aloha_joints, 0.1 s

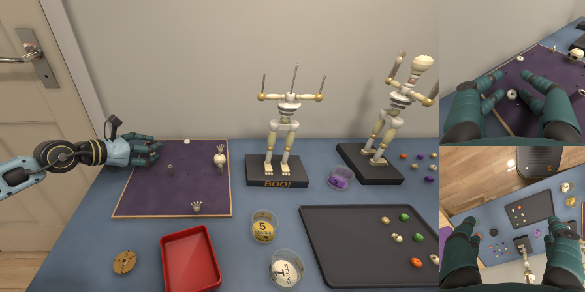R joints 162 45 -125 85 -45 115 125, 381 -280 298, 0 0 -100, 0 100 0, 112, tips 19 -66 131, 19 66 131, -19 66 131, -19 -66 131. L joints 115 106 -121 119 -77 23 -114, 515 370 35, 83 -38 -41, -42 -91 0, 26, tips 19 21 131, 19 -21 131, -19 -21 131, -19 21 131. Torso joints 448. Base. Head 20 37. Camera 133 30 403, 75 27 -61, 34 -94 0
[2.015, 1.845, -2.110, 2.077, -1.344, 0.410, -1.992, 0.23, 0.019, 0.021, 0.131, 0.019, -0.021, 0.131, -0.019, -0.021, 0.131, -0.019, 0.021, 0.131, 2.832, 0.793, -2.188, 1.489, -0.789, 2.016, 2.175, 1.00, 0.019, -0.066, 0.131, 0.019, 0.066, 0.131, -0.019, 0.066, 0.131, -0.019, -0.066, 0.131, 0.448, 0.000, 0.000, 0.000, 0.346, 0.650]

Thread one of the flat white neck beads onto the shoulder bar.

[2.015, 1.840, -2.115, 2.070, -1.339, 0.407, -1.997, 0.14, 0.019, 0.016, 0.131, 0.019, -0.016, 0.131, -0.019, -0.016, 0.131, -0.019, 0.016, 0.131, 2.830, 0.791, -2.188, 1.487, -0.789, 2.015, 2.174, 1.00, 0.019, -0.066, 0.131, 0.019, 0.066, 0.131, -0.019, 0.066, 0.131, -0.019, -0.066, 0.131, 0.448, 0.000, 0.000, 0.000, 0.345, 0.650]
